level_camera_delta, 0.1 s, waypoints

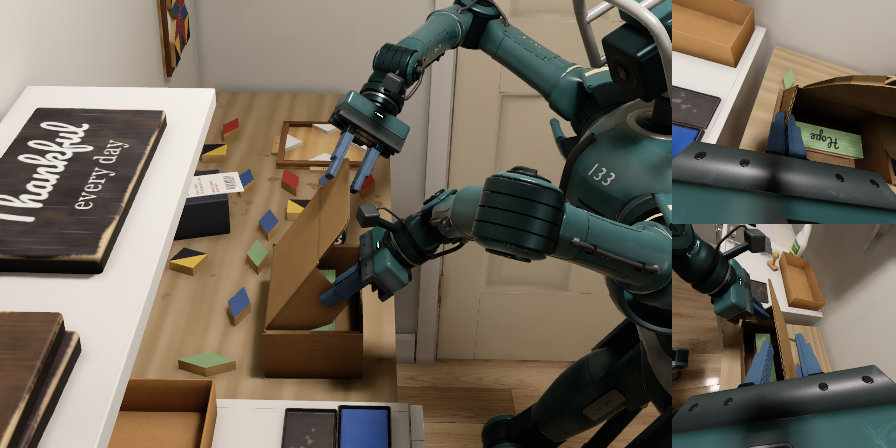R 14 716 1304, -40 55 -73, -83 -56 2, 32. L -7 833 1168, -77 64 1, -1 -2 100, 2. Base. Camera 978, 0 52 85, 100 0 0

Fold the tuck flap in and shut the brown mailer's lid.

R503502500500499503468 L500501499500500497498 B500500500
